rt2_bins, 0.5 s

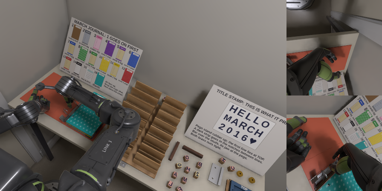R 456 121 36, -15 -8 -99, 86 48 -17, 10, tips 15 29 124, 15 64 125, 6 44 74, -10 40 66, -21 39 60. L 409 268 50, 80 59 -10, 8 7 99, 40, tips 15 -18 124, 24 -75 125, 6 -72 125, -10 -41 66, -21 -39 59. Base. Camera 62 -296 824, 62 13 -77, 42 -89 19

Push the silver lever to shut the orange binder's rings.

0 128 114 130 128 128 128 228 128 128 128 128 128 128 128 128 128 128 128 128 128 128 128 128 128 128 128 128 128 142 128 128 128 128 128 128 128 126 128 128 128 128 128 128 128 128 128 128
